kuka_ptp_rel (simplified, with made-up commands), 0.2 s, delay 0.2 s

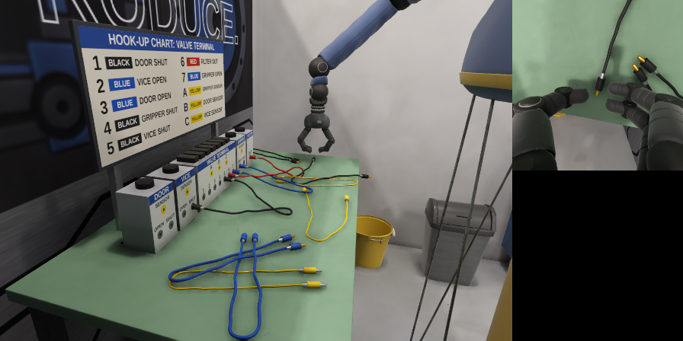R joints 70 96 -112 105 -49 -9 105, 363 -757 893, 0 -1 -100, 99 -16 0, 27, tips 0 -25 159, 15 25 160, -15 24 160. Torso joints 939. Base. Camera 673 596 1287, -3 -94 -33, -100 3 0

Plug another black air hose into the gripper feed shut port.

PTP_REL {A1 -0.41, A2 -1.04, A3 -0.33, A4 0.43, A5 0.24, A6 -2.41, A7 2.76}
GRIP(27.2)
